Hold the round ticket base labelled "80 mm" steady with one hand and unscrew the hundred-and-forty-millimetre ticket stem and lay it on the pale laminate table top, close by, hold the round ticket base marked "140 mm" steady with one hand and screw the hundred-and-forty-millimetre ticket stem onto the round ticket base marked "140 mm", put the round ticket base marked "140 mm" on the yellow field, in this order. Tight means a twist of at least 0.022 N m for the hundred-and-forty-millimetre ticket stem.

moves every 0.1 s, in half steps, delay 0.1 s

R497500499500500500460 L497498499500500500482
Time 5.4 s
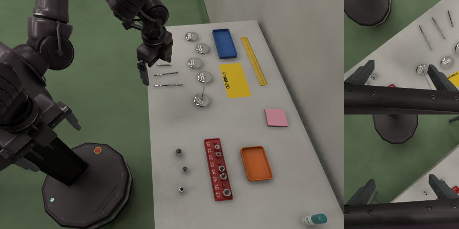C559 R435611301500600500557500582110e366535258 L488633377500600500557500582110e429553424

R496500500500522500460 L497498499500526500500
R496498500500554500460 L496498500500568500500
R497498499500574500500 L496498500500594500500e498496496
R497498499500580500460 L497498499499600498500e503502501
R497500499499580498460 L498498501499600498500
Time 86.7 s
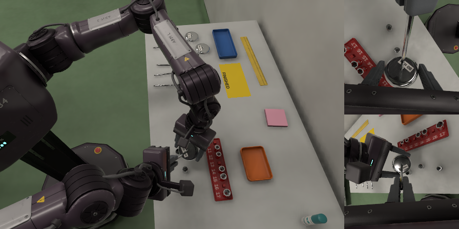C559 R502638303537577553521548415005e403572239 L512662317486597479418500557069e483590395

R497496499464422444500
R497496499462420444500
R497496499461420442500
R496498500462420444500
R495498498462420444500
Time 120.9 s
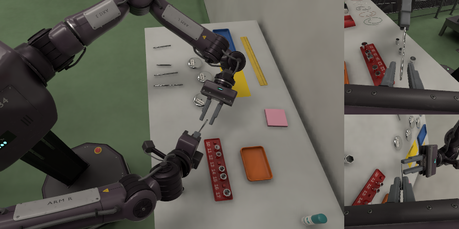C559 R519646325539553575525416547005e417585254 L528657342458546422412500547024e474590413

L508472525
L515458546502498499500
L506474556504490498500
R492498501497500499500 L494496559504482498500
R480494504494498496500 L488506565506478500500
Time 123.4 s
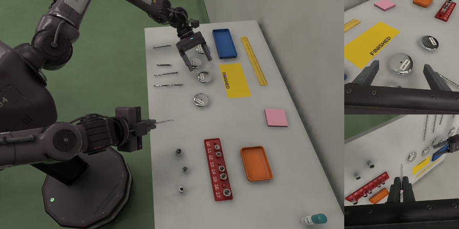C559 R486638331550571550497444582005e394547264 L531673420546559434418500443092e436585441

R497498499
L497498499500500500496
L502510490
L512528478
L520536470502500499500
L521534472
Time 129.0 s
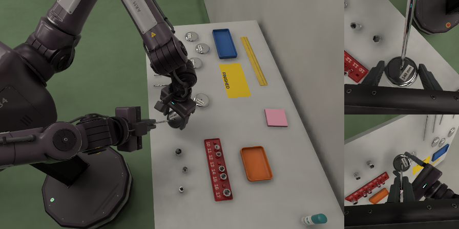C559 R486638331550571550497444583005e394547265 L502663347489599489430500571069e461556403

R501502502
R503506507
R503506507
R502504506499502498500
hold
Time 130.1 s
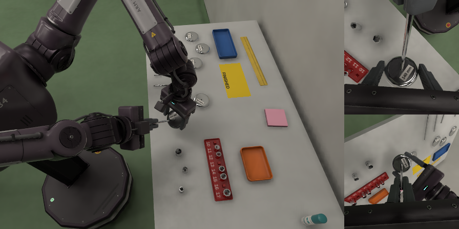C559 R488640332551571549501442581005e397550264 L502663347489599489429500571069e461556403

R497498499553574554500
R497500499554576553500
R496500500554576553500e518534460
R496498502554576553500
R498498501554576553500
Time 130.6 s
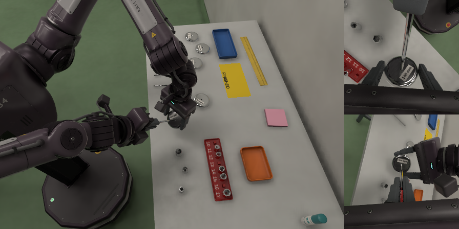C559 R488640332550571549575435517005e401558252 L502663346489599489430500571069e461556403

R498498501551570550500
R497496497532544530500
R494494496
R495492498503502501500
hold
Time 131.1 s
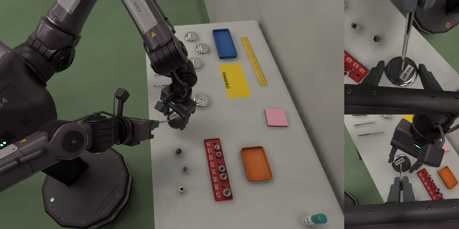C559 R487640332550571549586462466005e402563247 L501662346489599489430500571069e461556403

hold
hold
R497496499521530519500
R497496499543560541500e511532480
R497496497550570548500
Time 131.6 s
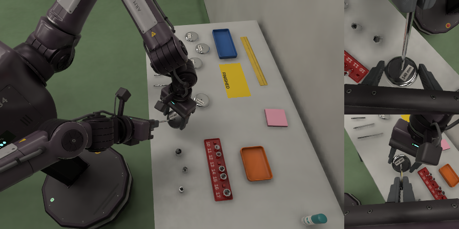C559 R487640332550571549583477449005e403566245 L502662346489599488430500571069e461556403

R497496497551572550500
R497496499551572550500
R497496499551572550500
R497496499551572550500
R497498499548572549500e511540489
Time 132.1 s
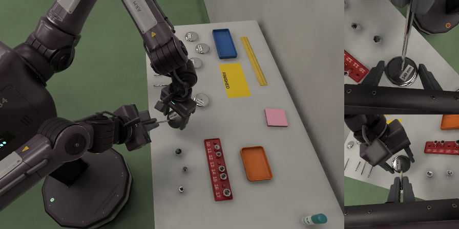C559 R488640332550571550526542413005e407579239 L502662346489599489429500571069e461556403

R497498499548572549500
R497498499549572551500
R497498499551572550500
R497498497549572551500
R497498497549572551500e510538502
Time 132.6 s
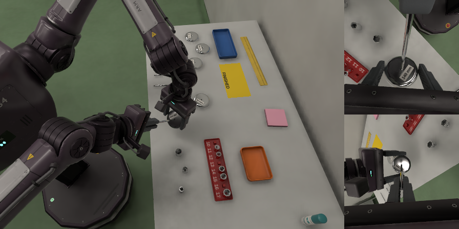C559 R488640332550571550447570453005e409591237 L502663346489599489429500571069e461556403

R497498499549572551500
R496498500549572551500
R497496499549572551500
R497496499551572550500
R497498499551572550500
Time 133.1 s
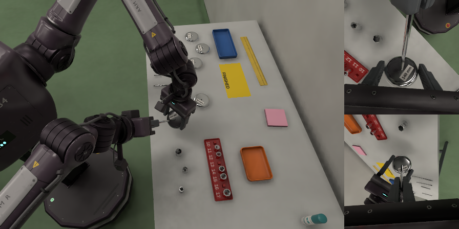C559 R488640332550571550413537534005e411603238 L502663346489599489429500571069e461556403

R496498500551572550500e506534508
R496496500548572549500 Le504504498
R496496500548572549500e505536513
R497496499551572550500
R497500499551572550500
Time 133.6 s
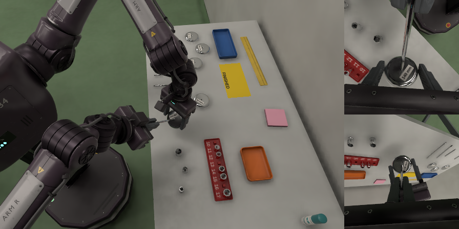C559 R488640332550571550456472585005e412614240 L502663346489599489430500571069e461556404

R499496498545568546500
R497496499527542528500
R496496500510514509500
hold
hold
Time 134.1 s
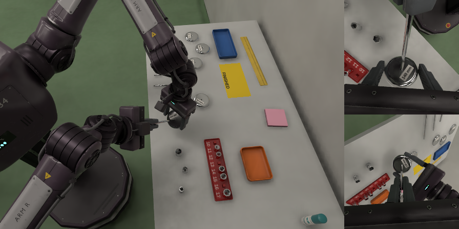C559 R488640332550571550502442581005e413618242 L501663346489599489429500571069e461556404

R497498499499500498511
R497498499
hold
hold
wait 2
R496498500496496495500
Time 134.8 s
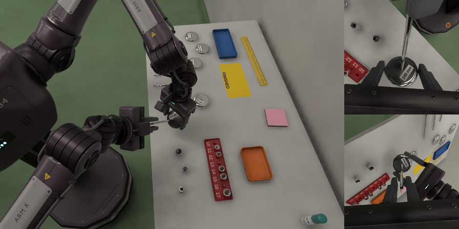C559 R488640332550571550501442581016e413618242 L502663347489599489429500571069e461556404

R496498500477468477500
R496498502456438457500
R496498500448426448500e498456486
R497498499447424446500
R497498499447424446500
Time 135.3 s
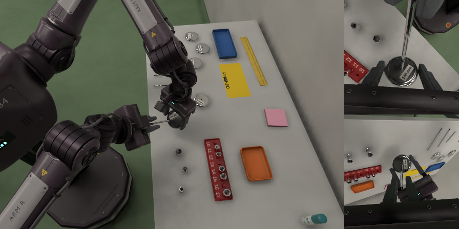C559 R488640332550571549449478583016e412610239 L502663347489599489430500571069e460557404

R497498499447424444500
R496498500447424444500
R496498500447424446500
R496498500447424446500e493454494
R496498500447422446500
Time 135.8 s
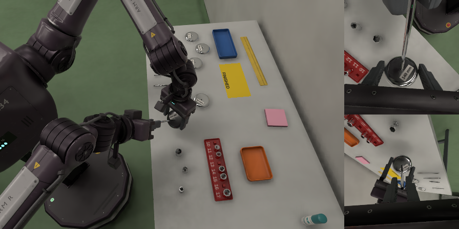C559 R488640332550571549414546521016e410598237 L502663346489599489430500571069e461557404

R497498499447424446500
R497500499447424446500
R497498499447424444500
R496498500447424444500e490448506
R496498500447424446500
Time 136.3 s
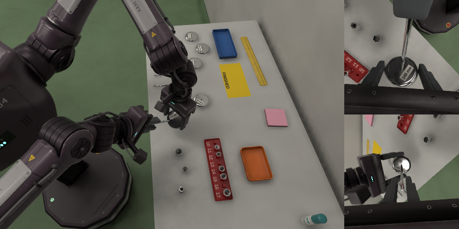C559 R488640332550571549463569438016e408585238 L502663346489599489430500571069e461556404

R496496500447424446500
R497498499447424446500
R497498499447424446500
R496498500447424446500
R496498500447424446500e489456522
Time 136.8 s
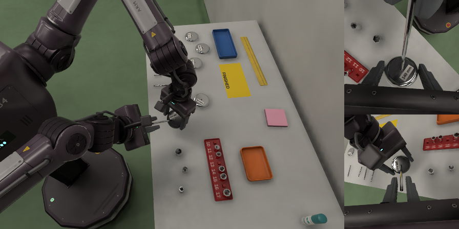C559 R488640332550571549548525416016e405573242 L502663346489599489430500571069e461556404

R496498500447424446500
R497498499447424446500
R497498499447422446500
R497498499447422446500e488460533
R497498499449424445500
